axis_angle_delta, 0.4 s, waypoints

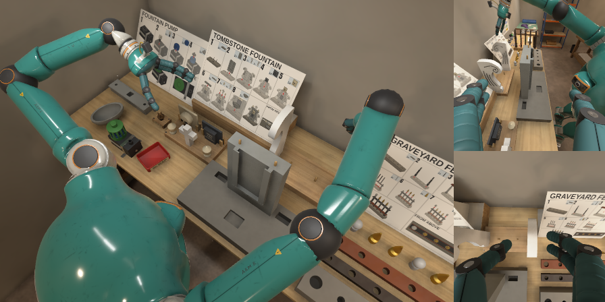R 709 -128 382, 41 12 -90, 37 -93 4, 56, tips 0 -37 146, 12 36 147, -12 36 147. L 336 288 431, 28 -84 -46, -95 -32 0, 126, tips 0 75 145, 12 -74 146, -12 -74 147. Base. Camera 107 -317 1063, 31 45 -83, 82 -57 0

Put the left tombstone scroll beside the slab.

right position: 1.6 0.3 -4.3; rotation: 0.38 -0.05 -0.92 5.3; gripper: 5.6; thumb: 0.0 0.0 0.0; index: 0.0 0.1 0.0; middle: 0.0 -0.1 0.0
left position: 0.0 0.0 0.0; thumb: 0.0 0.1 0.0; index: 0.0 0.0 0.0; middle: 0.0 0.0 0.0
